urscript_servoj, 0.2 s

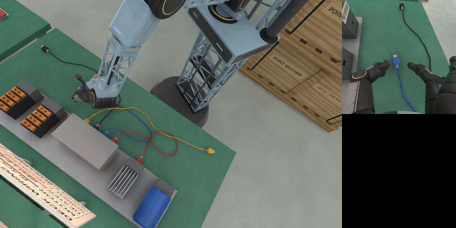R joints -14 66 -5 95 112 -44 55, 749 -72 916, 14 -69 -71, -96 -28 9, 45, tips 0 -35 176, 30 124 157, 0 33 178, -30 124 157. Torso joints 731. Base. Camera 787 493 1825, -37 -25 -90, -84 50 21
servoj([-0.2514, 1.1522, -0.0913, 1.6662, 1.9514, -0.7654, 0.9642])
rq_move(179)
set_thumb([0.000, -0.035, 0.176])
set_index([0.030, 0.124, 0.157])
set_middle([0.000, 0.033, 0.178])
set_ring([-0.030, 0.124, 0.157])
set_torso([0.731])
set_base([0.000, 0.000, 0.0000])

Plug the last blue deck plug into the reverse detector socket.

servoj([-0.2560, 1.1733, -0.1107, 1.6683, 1.9001, -0.7267, 0.9841])
rq_move(189)
set_thumb([0.000, -0.032, 0.175])
set_index([0.030, 0.123, 0.158])
set_middle([0.000, 0.029, 0.177])
set_base([0.000, 0.000, 0.0001])
